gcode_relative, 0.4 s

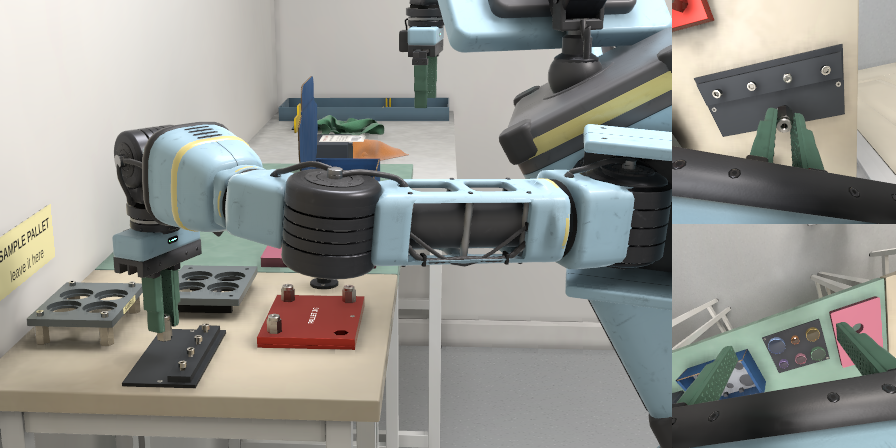R 375 -398 247, 0 0 -100, 0 100 0, 110. L 615 253 57, 0 0 -100, 32 95 0, 16. Base. Camera 127 1398 511, 22 -94 -26, -98 -22 -2

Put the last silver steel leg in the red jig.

T2 G91 G1 X-72.6 Y-34.9 Z17.8 A0.0 B0.1 C9.9 S0.4
